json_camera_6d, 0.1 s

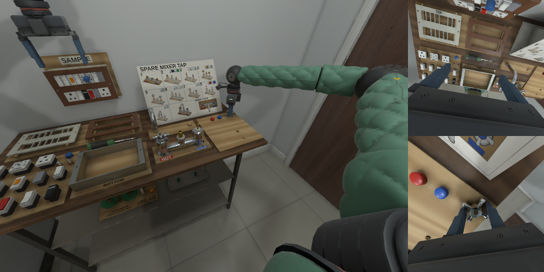R 153 -137 862, 0 78 62, 28 -60 75, 45. L -472 -249 498, 0 78 62, 92 -24 31, 110. Base. Head -23 38. Camera 1293, 0 -78 -62
{"right": {"position": [0.153, -0.137, 0.862], "rotation": [-0.961, -0.175, 0.215, 0.277, -0.598, 0.752], "gripper": 0.045}, "left": {"position": [-0.472, -0.249, 0.498], "rotation": [-0.391, -0.572, 0.721, 0.920, -0.240, 0.308], "gripper": 0.110}, "base": [0.000, 0.000, 0.000], "head": [-0.402, 0.663]}

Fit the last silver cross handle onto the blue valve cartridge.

{"right": {"position": [0.153, -0.136, 0.862], "rotation": [-0.961, -0.175, 0.215, 0.277, -0.598, 0.752], "gripper": 0.020}, "left": {"position": [-0.472, -0.249, 0.498], "rotation": [-0.391, -0.573, 0.720, 0.920, -0.241, 0.308], "gripper": 0.110}, "base": [0.000, 0.000, 0.000], "head": [-0.401, 0.663]}
